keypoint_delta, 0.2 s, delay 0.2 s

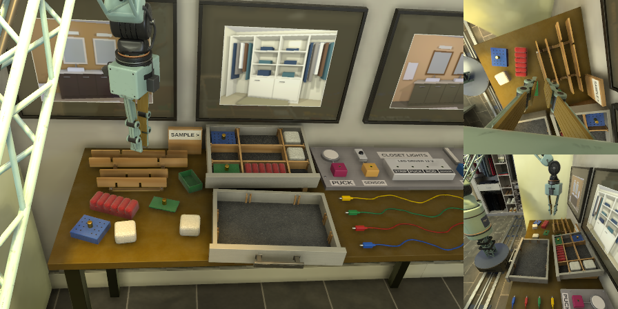R -208 682 985, 1 100 -2, 34 2 94, 22. Camera 1633, 4 58 81, 100 -7 0

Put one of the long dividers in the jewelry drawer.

R482547572511501508487500504
